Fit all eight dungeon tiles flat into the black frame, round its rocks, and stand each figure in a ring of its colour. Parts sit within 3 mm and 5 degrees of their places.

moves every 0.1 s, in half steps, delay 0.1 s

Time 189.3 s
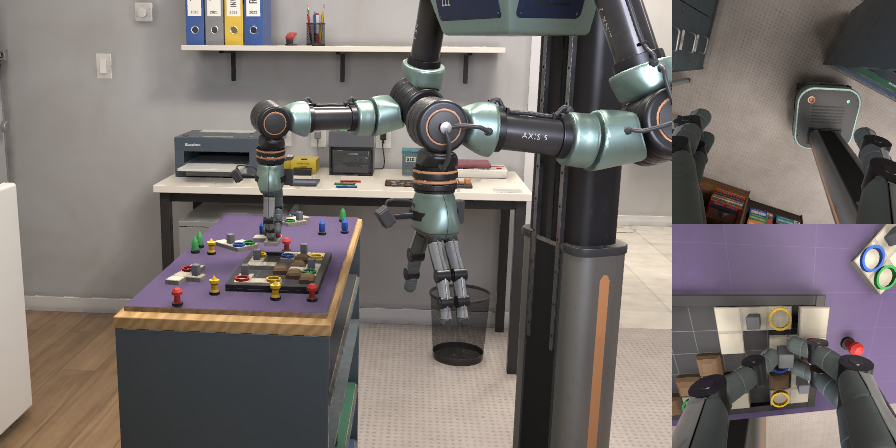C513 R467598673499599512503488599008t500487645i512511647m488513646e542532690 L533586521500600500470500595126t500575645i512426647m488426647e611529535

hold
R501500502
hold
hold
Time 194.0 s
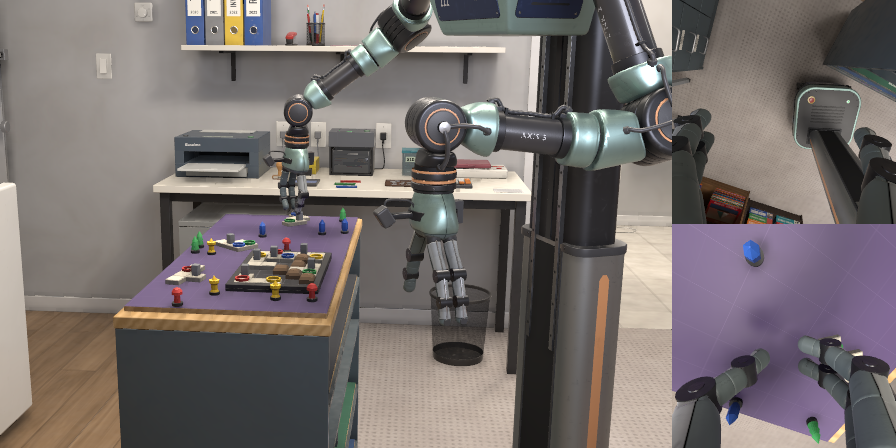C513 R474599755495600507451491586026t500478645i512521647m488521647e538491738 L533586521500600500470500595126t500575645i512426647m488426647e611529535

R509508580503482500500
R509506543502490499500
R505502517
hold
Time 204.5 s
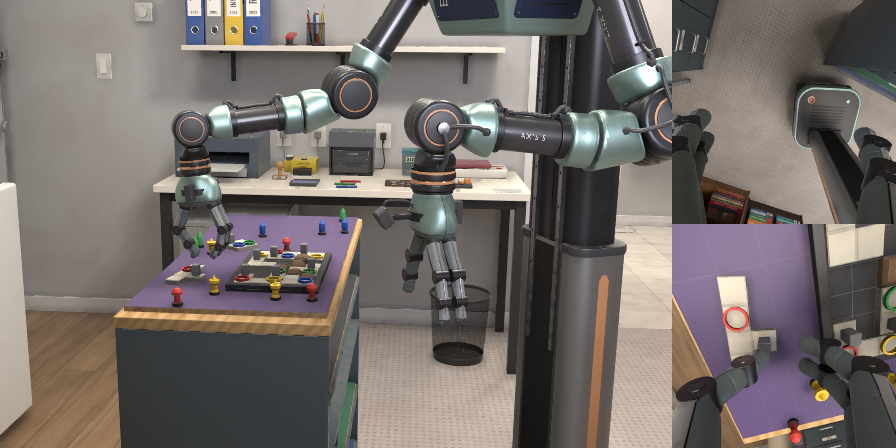C513 R435600641509600498596490475026t500478646i512521647m488521647e505523661 L533586521500600500470500595126t500575645i512426647m488426647e611529535

R494502502
hold
hold
R503512500t500505500i500496500m500494499
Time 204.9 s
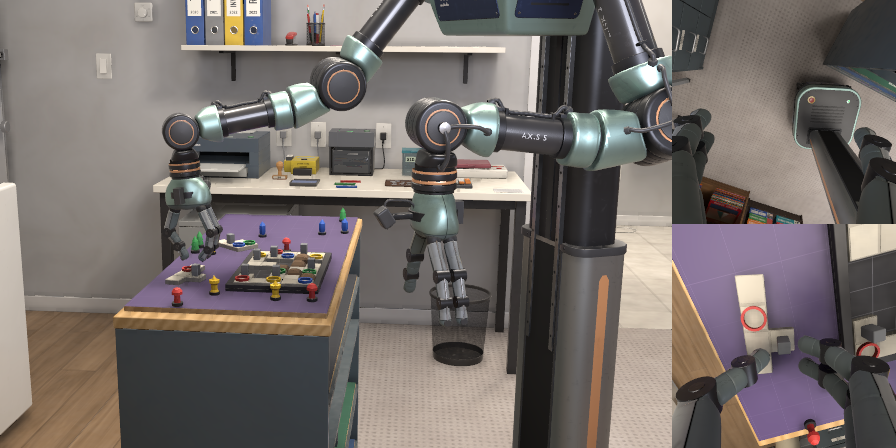C513 R431601641509600498596491473026t500478646i512521647m488521647e501521660 L533586521500600500470500595126t500575645i512426647m488426647e611529535

R503526500498500501500i500495500
R504528499t500505500i500495500m500494500
R503520500t500505500i500495500m500495500
R503510500t500505500i500495500m500495500
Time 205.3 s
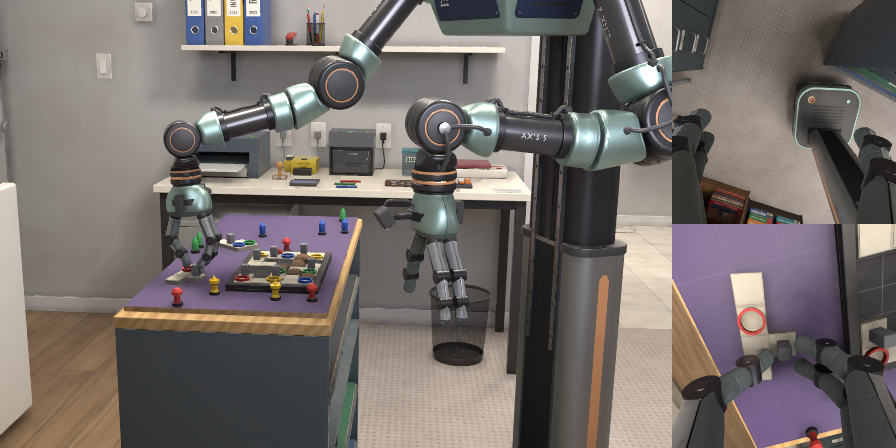C513 R432605641508600498596491473017t500482646i512517647m488516647e500520660 L533586521500600500470500595126t500575645i512426647m488426647e611529535

Rt500505500i500495500m500494500
Rt500503500i500495500m500499500
Rt500502499i500498499m500498499
R501494502t500506497i500497498m500496498
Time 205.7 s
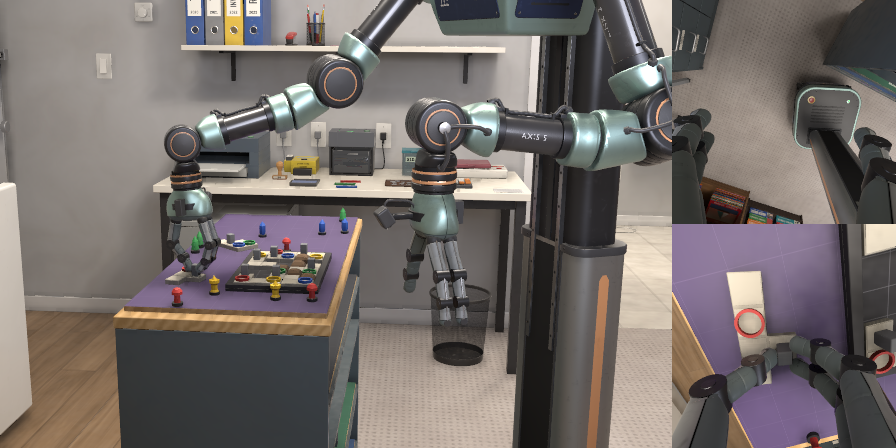C513 R432607641508600498596492473010t500486646i512513647m488513647e499519659 L533586521500600500470500595126t500575645i512426647m488426647e611529535

R501484502
R501470502t500504498i500498499m500497499
R503460500
R503454500i500497499
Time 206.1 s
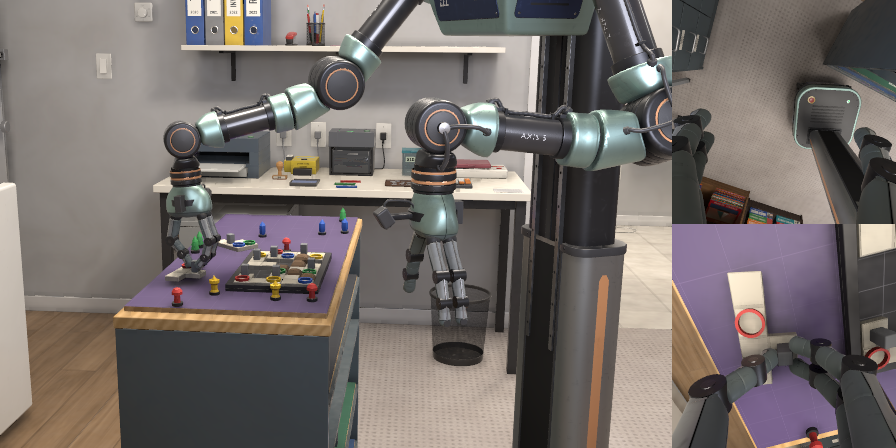C513 R431604641508600497596492473009t500487645i512513646m488512647e501520660 L533586521500600500470500595126t500575645i512426647m488426647e611529535

R501456502
R501472502
hold
Rt500505498
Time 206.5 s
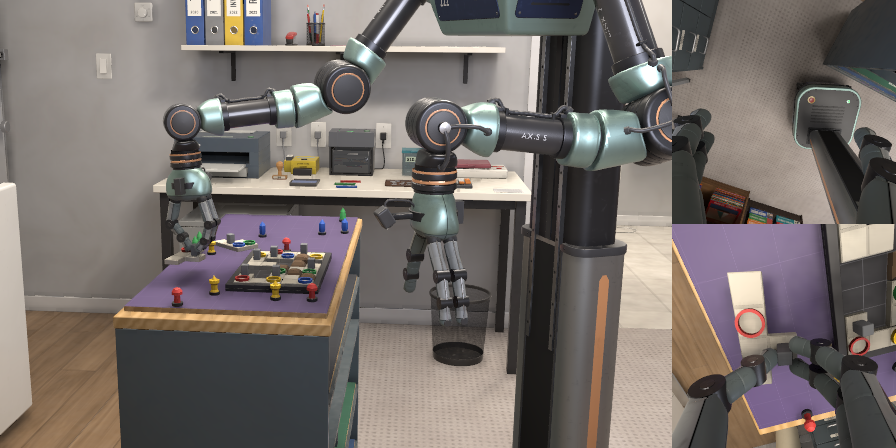C513 R432596641508600497596492473009t500486645i512513646m488512647e503522661 L533586521500600500470500595126t500575645i512426647m488426647e611529535

hold
R504496502500502500500
R518490508500514500500m500496498
R536484516500532500500
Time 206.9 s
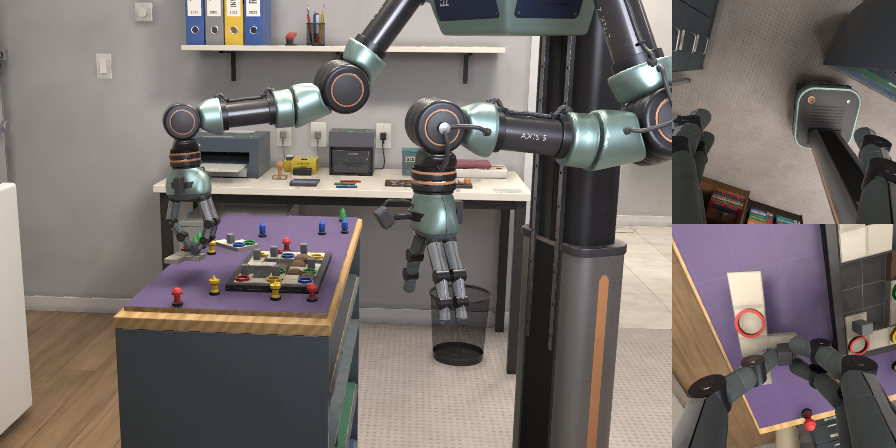C513 R432596641508600497596491473009t500487645i512513646m488512647e503522661 L533586521500600500470500595126t500575645i512426647m488426647e611529535

R565486528501560502500
R591492537501584502500
R606498542500596500500i500496499
R608498544500600500500
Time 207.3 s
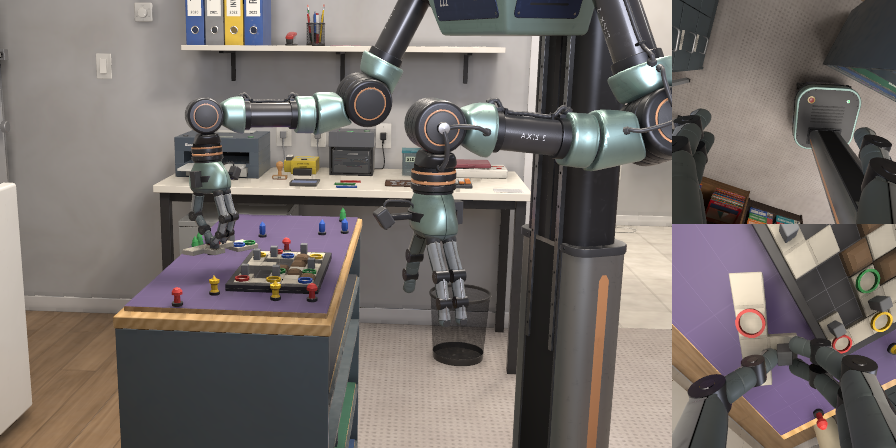C513 R443594646506600495578493438009t500487645i512513646m488512646e517530669 L533586521500600500470500595126t500575645i512426647m488426647e611529535

R606500545502600499500
R601500542502598499500t500506498
R584508535502582499500
R564516524500562500500
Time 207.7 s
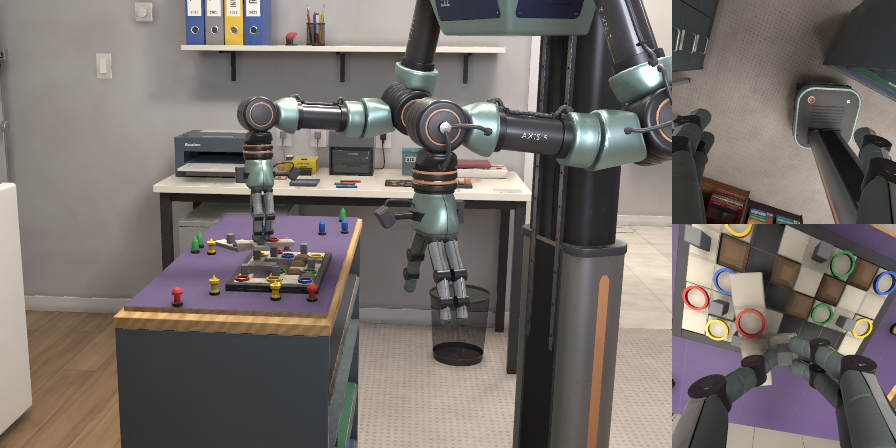C513 R465594655502600493521493402009t500487645i512512647m488512646e539534683 L533586521500600500470500595126t500575645i512426647m488426647e611529535

R536528514500534500500
R515536505499514498500
R503526500
hold
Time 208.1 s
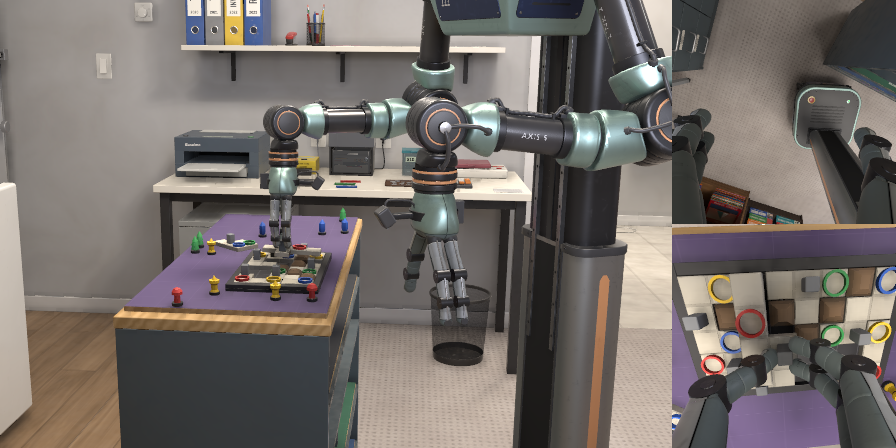C513 R474599658500600493491493401008t500487645i512512647m488512646e548533688 L533586521500600500470500595126t500575645i512426647m488426647e611529535

R500500500
hold
hold
R503500500503498497500
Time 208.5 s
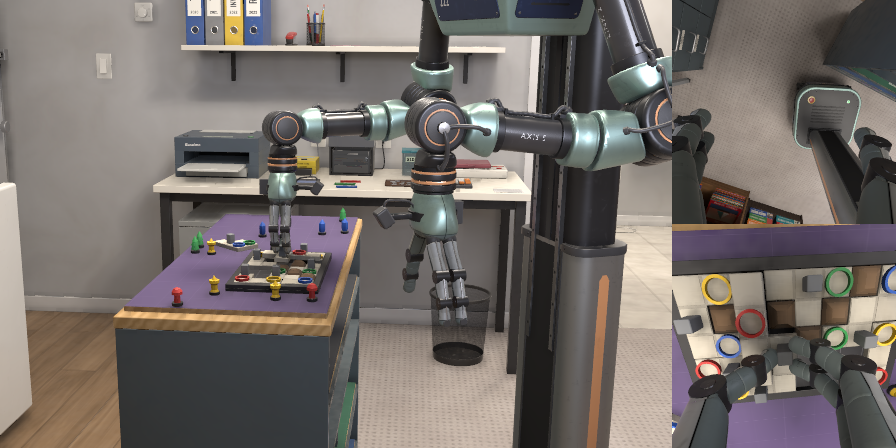C513 R473601658500600493491493401008t500487645i512512647m488512646e548533687 L533586521500600500470500595126t500575645i512426647m488426647e611529535

R503502500
R502504499503500497500
R503506500502500499500
R503508500
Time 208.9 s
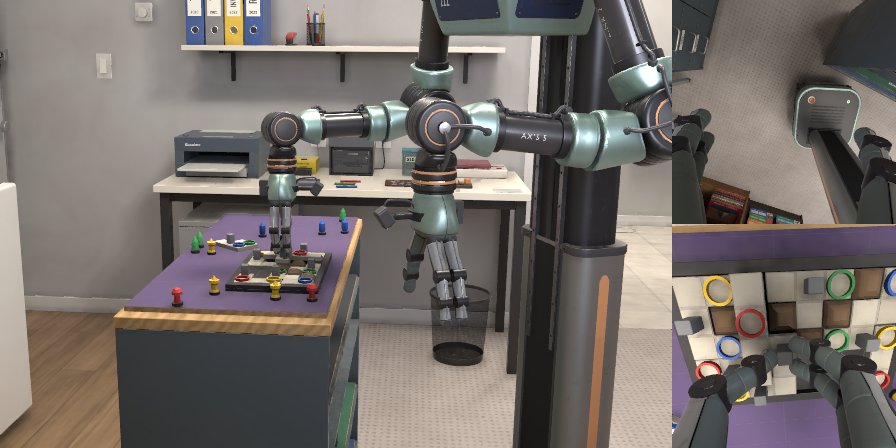C513 R474602658502600495492495400008t500487645i512512647m488512646e548534686 L533586521500600500470500595126t500575645i512426647m488426647e611529535

R501510502
R501510502
R501508502
R503506500
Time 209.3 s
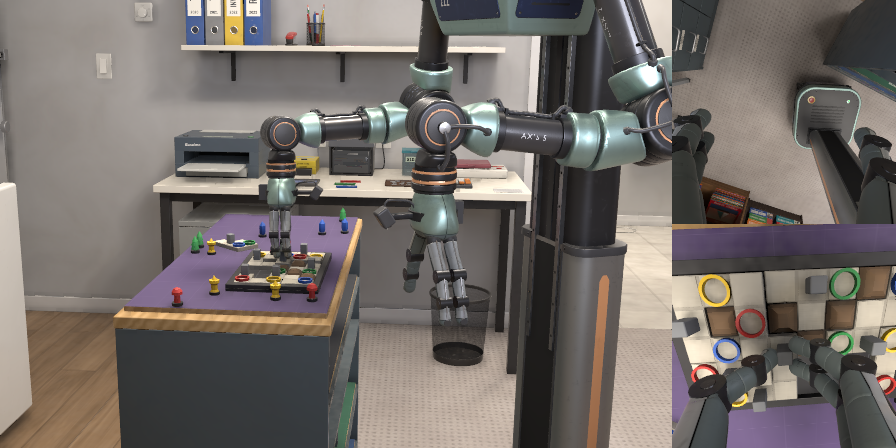C513 R474604658502600495492495400008t500487645i512513647m488512646e547534685 L533586521500600500470500595126t500575645i512426647m488426647e611529535

R503504500
R503504500
hold
R501498502
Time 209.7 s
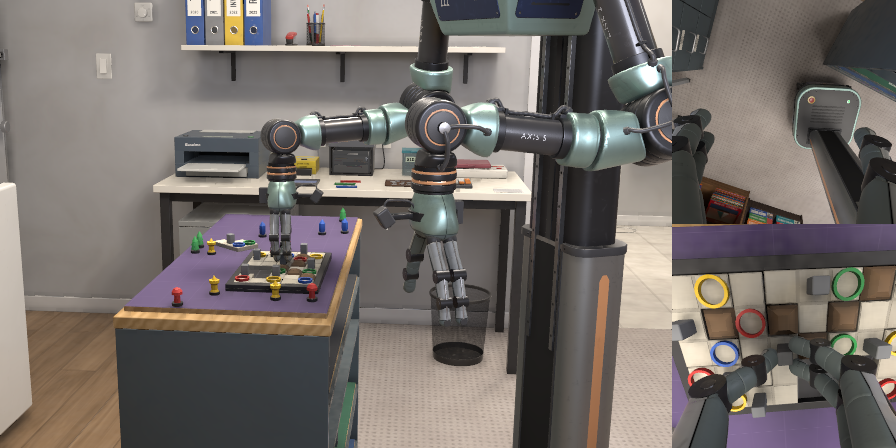C513 R474605658502600495492495400008t500487645i512513647m488512646e547534685 L533586521500600500470500595126t500575645i512426647m488426647e611529535

hold
Rt500504499i500497499m500498500
Rt500501500i500499500m500499500
Rt500499500i500501500m500501500
Rt500498500i500502500m500502500
Rt500497500i500503500m500503500
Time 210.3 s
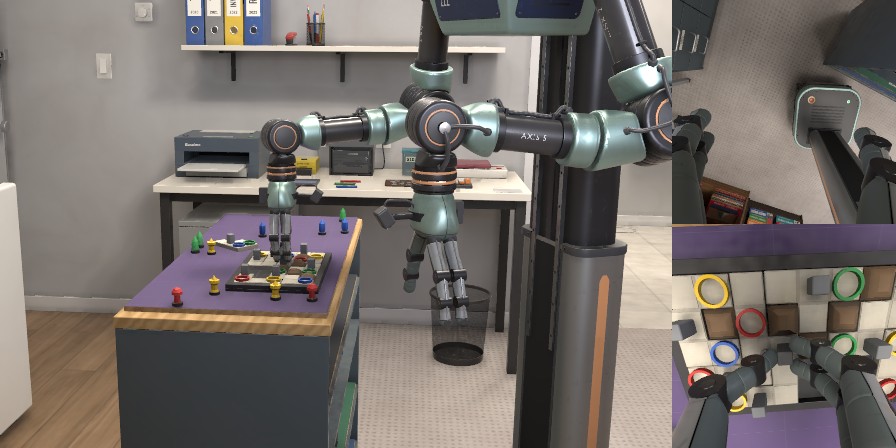C513 R474605658502600495492495400011t500486646i512514647m488513647e547534685 L533586521500600500470500595126t500575645i512426647m488426647e611529535

Rt500496500i500505500m500504500
Rt500493500i500507500m500507500
Ri500505500m500505500
Rm500504500
